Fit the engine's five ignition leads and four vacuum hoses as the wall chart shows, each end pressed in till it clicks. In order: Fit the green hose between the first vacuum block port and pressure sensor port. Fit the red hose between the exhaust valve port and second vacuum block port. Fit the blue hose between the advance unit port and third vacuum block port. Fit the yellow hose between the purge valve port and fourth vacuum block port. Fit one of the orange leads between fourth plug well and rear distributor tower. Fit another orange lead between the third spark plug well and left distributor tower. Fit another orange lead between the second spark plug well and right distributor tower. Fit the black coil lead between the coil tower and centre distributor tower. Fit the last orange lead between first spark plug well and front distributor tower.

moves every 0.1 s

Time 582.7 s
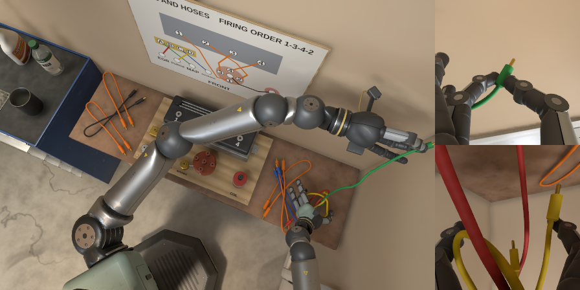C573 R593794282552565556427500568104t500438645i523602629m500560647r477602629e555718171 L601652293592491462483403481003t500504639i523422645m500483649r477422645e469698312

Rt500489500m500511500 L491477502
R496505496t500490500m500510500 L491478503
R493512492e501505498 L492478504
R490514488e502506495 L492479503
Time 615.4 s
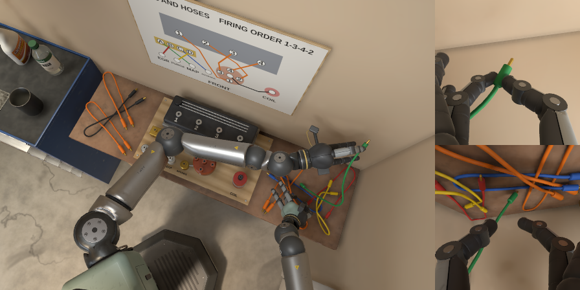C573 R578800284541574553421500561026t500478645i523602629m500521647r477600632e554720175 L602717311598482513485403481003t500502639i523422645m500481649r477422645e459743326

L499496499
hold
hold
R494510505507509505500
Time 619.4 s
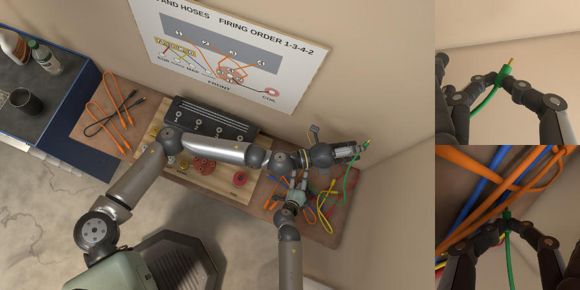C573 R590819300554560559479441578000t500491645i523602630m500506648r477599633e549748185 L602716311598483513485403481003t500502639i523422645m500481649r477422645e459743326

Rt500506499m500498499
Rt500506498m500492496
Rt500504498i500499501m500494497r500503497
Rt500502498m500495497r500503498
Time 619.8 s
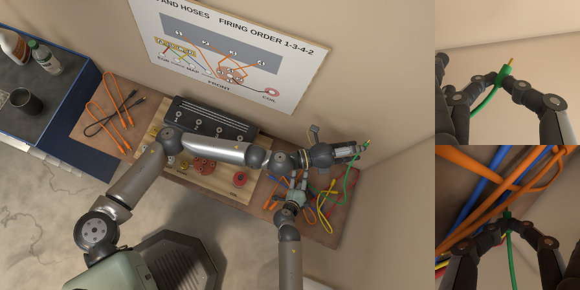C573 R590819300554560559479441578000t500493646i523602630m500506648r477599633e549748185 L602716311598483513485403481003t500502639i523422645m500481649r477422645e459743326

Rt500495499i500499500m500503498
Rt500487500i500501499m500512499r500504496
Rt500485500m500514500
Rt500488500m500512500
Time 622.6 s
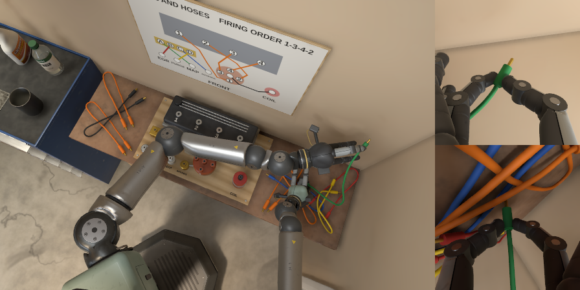C573 R592819302556565552477452585005t500489644i523598633m500512646r477599633e546746191 L602717311598483513485403481003t500502639i523422645m500481649r477422645e459743326

Rt500538472i500494505m500447450r500494505
R499494499i500494505r500494505 L495501498498501501500
R499481499i500493505r500493505 L482507499492504502500
R498467498e504484498 L467513500485508504500
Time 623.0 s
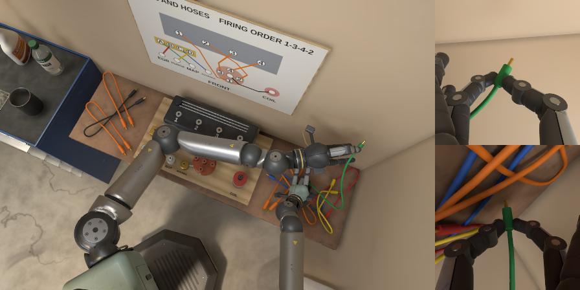C573 R592813302556565552477452585005t500489643i523591639m500512646r477591638e547744191 L598719311598486510487401489003t500502639i523422645m500481649r477422645e456744328

R493458495e506478495 L456514501477513507500
R487453490499499499500i500496502r500495503e509476489 L450514501471515509500
R477456481496495499500i500496503r500494503e510476483 L449515502467515512500
R469461475493491498500i500495503e511475481 L450515501464515516500
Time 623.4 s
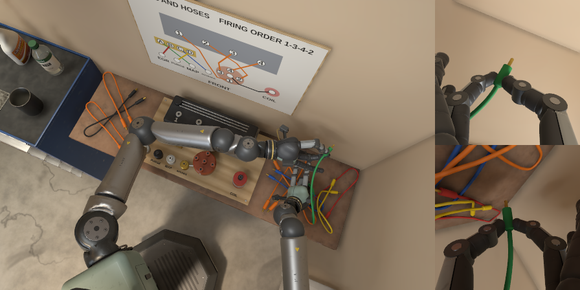C573 R584795296554566552472456585005t500489643i523587641m500512646r477585642e551734185 L576726312600502492504406534003t500502639i523422645m500481649r477422645e436746336

R464465471491488497500r500495502e508475480 L452515500463514519500
R462469470490486497500i500500499r500495502e506476480 L454515500464512520500
R461471469490484497500t500536473i500500499r500495502e506476481 L455515501464510522500
R460472468489483497500i500499501m500447449r500496502e503474481 L455514502465508524500
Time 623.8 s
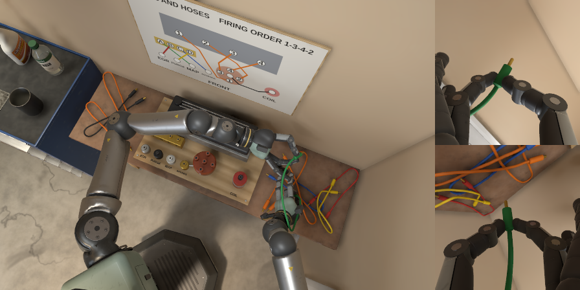C573 R568782284546571554452469582005t500489643i523584642m500512646r477579644e554723175 L556734312593521470537443573003t500502639i523422645m500481649r477422645e419742340

R459474468489483496500i500495502 L455515501467507526500
R459475468490482496500 L454515501468505528500e481488502
R459475468490481496500i500499500 L452516501469503531500
R459475468490481496500i500497501e497468481 L451517500472501531500
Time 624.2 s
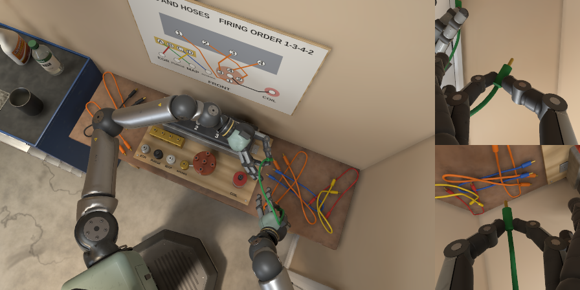C573 R550771271537575554429484569005t500489643i523581644m500512646r477578645e555713167 L536742312578539451553500585003t500502639i523422645m500481649r477422645e409738340

R458475467491482497500e492459481 L451517500475500530500
R460476469492484497500e489457481 L455515500480500526500
R462478471493486497500e490466483 L462513500485500521500
R467480474495488498500e492478486 L472510499490500515500
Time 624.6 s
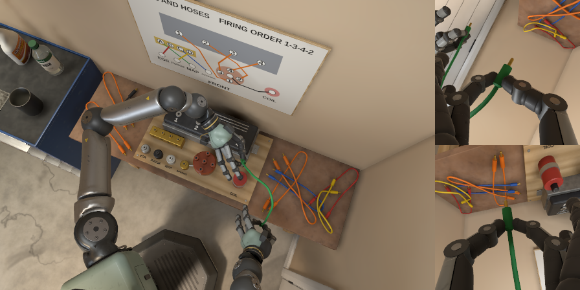C573 R533761258529579554415495553005t500489643i523578645m500512646r477578645e551696159 L518748313563549440545540580003t500502639i523422645m500481649r477422645e401736340

R472484478496491499500e492480487 L485505499
R479488483497493500500e490479489 L496501498499500502500
R488494490e493486494
hold
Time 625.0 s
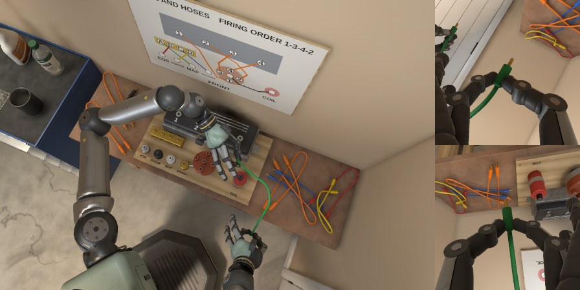C573 R526757253525581554411497546005t500489643i523578645m500512646r477578645e547688154 L516749312561550438543544579003t500502639i523422645m500481649r477422645e400735340

hold
hold
hold
hold
hold
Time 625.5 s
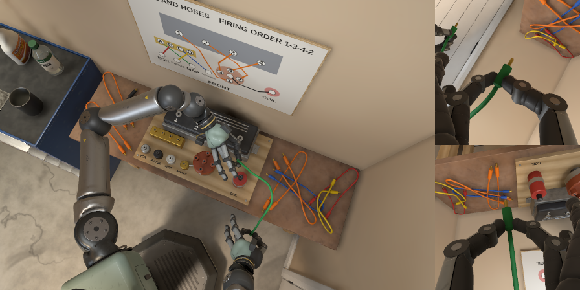C573 R526757253525581553411497546005t500489643i523578645m500512646r477578645e547688154 L516749312561550438544544579003t500502639i523422645m500481649r477422645e400735340

hold
R500499499
B500500503
B499502514
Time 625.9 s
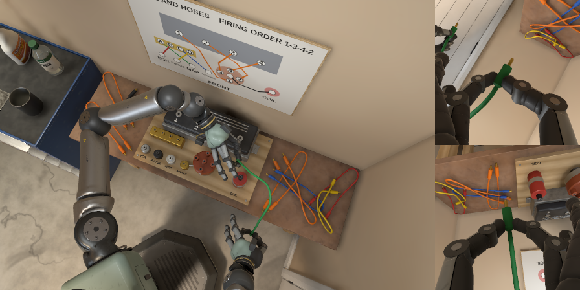C573 R526757253525581554411497545005t500489643i523578645m500512646r477578645e547688154 L515749313561550439543544579003t500502639i523422645m500481649r477422645e399735340

B498505530
L497499500500500500500 B496507545
B495508557
R497498500500500499500 B495509565
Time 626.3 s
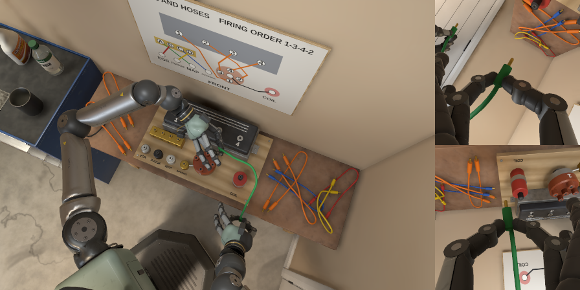C573 R515757267518581556406497534005t500489643i523578645m500512646r477578645e549688171 L497749324568550447533544584003t500502639i523422645m500481649r477422645e379735337

L499498498 B495510569
B494510568
R501500498 B494509563
Rt500536474m500447448 L501499497 B496507555
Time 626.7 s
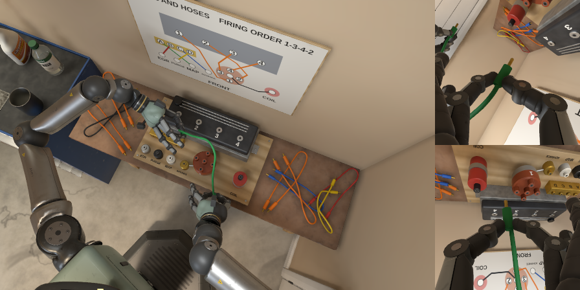C573 R494757286506581559401497514005t500489643i523578645m500512646r477578645e546687199 L465749339578550462515544588003t500502639i523422645m500481649r477422645e347735327

B497505541
B498504526
B499502510
hold
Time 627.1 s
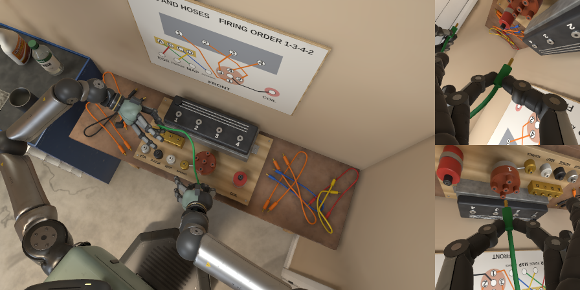C573 R484757292501581559400498506005t500489643i523578645m500512646r477578645e544688210 L451749342581550468508544590003t500502639i523422645m500481649r477422645e334735320

hold
hold
hold
hold
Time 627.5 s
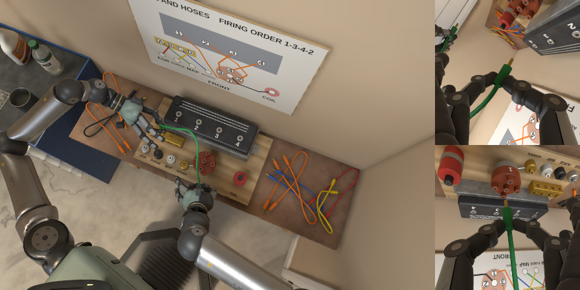C573 R485757292501581559400497506005t500489643i523578645m500512646r477578645e544687210 L451749342581550468508544590003t500502639i523422645m500481649r477422645e334735320

R501500512500496500500 L493507506500500501500
R503501526499491500500 L486517514500500503500
R505503537498485500500 L481524521500500505500
R505503544498480500500 L478528525501499506500
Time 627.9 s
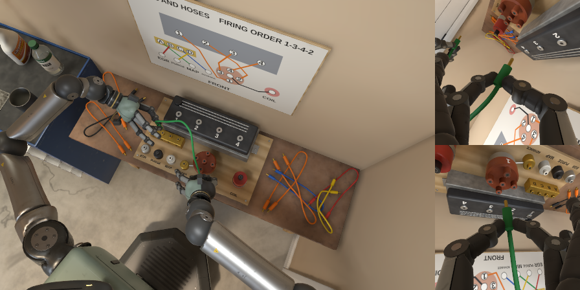C573 R486757302494582557400497493005t500489643i523578645m500512646r477578645e545692213 L446756348579553468506544589003t500502639i523422645m500481649r477422645e334735320

R505502549500476500500e499517517 L475531526501499507500
R505502551501474500500e494514521 L474534525501499508500e508497505
R505502549502475500500e490512525 L477538522501499508500e508496505
R505502544502479501500 L481542519501499508500e508496505
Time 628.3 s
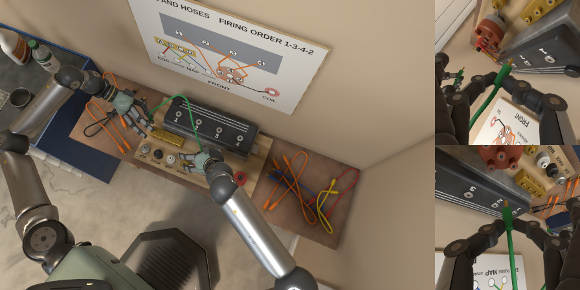C573 R487759324474582551409497458005t500489643i523578645m500512646r477578645e543698222 L435771359573561470500544590003t500502639i523422645m500481649r477422645e336734322

R505501537502484501500 L487544513501499506500e507502504
R503500529502489500500 L493541506501499504500e505507504
R501499516502494500500 L497536500
L499529498
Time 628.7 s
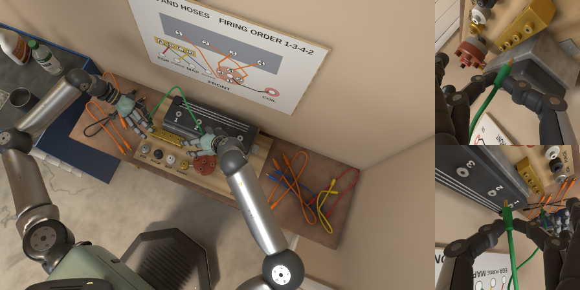C573 R488760337464581547418497442005t500489643i523578645m500512646r477578645e537700231 L432790364569566471497543590003t500502639i523422645m500481649r477422645e337736322

L500516497
R501499497
hold
hold
